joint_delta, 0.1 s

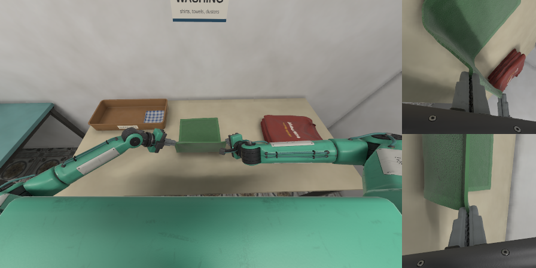R joints 61 50 -104 126 3 -61 -5, 508 -144 994, 70 24 -68, 64 23 74, 2. L joints 23 53 -50 115 70 -44 81, 498 149 991, 29 -68 -68, 53 -47 70, 2. Torso joints 826. Base. Head 0 55. Camera 127 0 1606, 57 0 -82, 0 -100 0

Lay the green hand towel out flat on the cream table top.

R465502482505446496515498 L464509488512468531477498 B500500500
